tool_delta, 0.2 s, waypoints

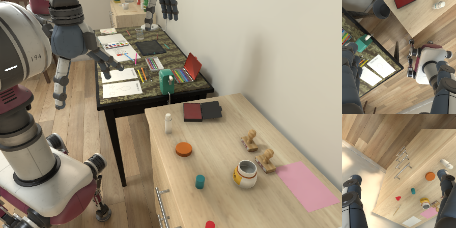R -201 270 464, 0 100 0, 48 0 88, 126, tips 0 -76 145, 23 102 130, 0 74 147, -23 102 130. L -38 213 816, 0 100 0, -48 0 -88, 126, tips 0 76 145, 23 -74 147, 0 -74 147, -23 -74 147. Camera 1391, 0 61 80, 100 0 0

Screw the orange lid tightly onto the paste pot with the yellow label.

R500500500t500500500i500501499r500501499 L501502502500499500500
